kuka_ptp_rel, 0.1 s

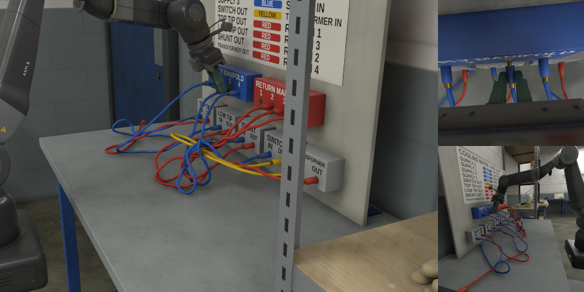R joints -17 34 66 -9 55 20, 697 95 211, 44 0 -90, 0 -100 0, 14. Torso joints 366. Base. Camera 60 -1128 498, 44 84 -31, 89 -46 1

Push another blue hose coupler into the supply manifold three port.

PTP_REL {A1 0.10, A2 0.52, A3 -0.54, A4 -0.16, A5 -0.74, A6 0.42}
GRIP(0.3)
